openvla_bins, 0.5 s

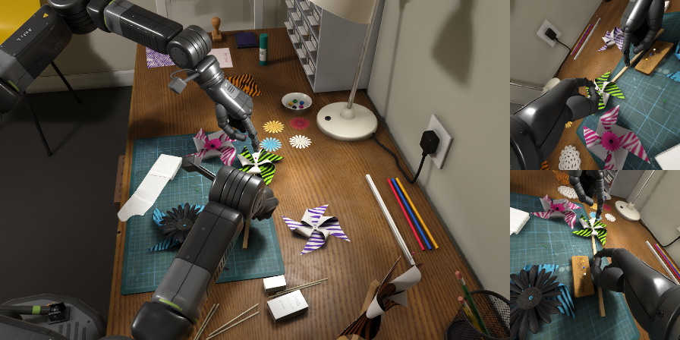R -29 98 907, -23 66 72, 52 -54 66, 0, tips 33 78 94, 29 109 122, 5 40 64, -10 37 59, -22 38 55. L -52 -74 1023, -6 72 69, -94 -27 20, 0, tips 33 -79 94, 29 -110 121, 5 -40 66, -10 -38 59, -22 -38 55. Camera 1454, 0 -74 -68

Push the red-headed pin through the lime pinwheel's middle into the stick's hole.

128 128 128 128 128 128 0 128 128 128 128 129 127 128 128 128 128 128 128 128 128 128 128 135 135 128 128 128 0 128 128 128 128 128 128 128 128 128 128 128 128 128 128 128
